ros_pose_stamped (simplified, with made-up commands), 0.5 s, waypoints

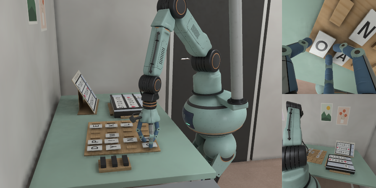R 341 242 33, 1 0 -100, -8 -100 0, 42, tips 0 -49 146, 16 9 146, -16 9 147. Base. Camera 612 1329 541, -20 -94 -26, -98 21 0
pose: {position: {x: 0.3414, y: 0.2422, z: 0.0327}, orientation: {x: -0.999, y: 0.038, z: -0.005, w: 0.001}}
gripper: {position: 0.0419}
thumb: {thumb_x: 0.0000, thumb_y: -0.0493, thumb_z: 0.1462}
index: {index_x: 0.0165, index_y: 0.0093, index_z: 0.1464}
middle: {middle_x: -0.0163, middle_y: 0.0092, middle_z: 0.1468}
base: {forward: 0.0000, left: 0.0000, turn_left: 0.000}

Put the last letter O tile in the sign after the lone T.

pose: {position: {x: 0.3413, y: 0.2423, z: 0.0245}, orientation: {x: -0.999, y: 0.037, z: -0.001, w: 0.001}}
gripper: {position: 0.0392}
thumb: {thumb_x: 0.0000, thumb_y: -0.0433, thumb_z: 0.1462}
index: {index_x: 0.0163, index_y: 0.0085, index_z: 0.1470}
middle: {middle_x: -0.0162, middle_y: 0.0099, middle_z: 0.1468}
base: {forward: 0.0002, left: -0.0003, turn_left: 0.000}
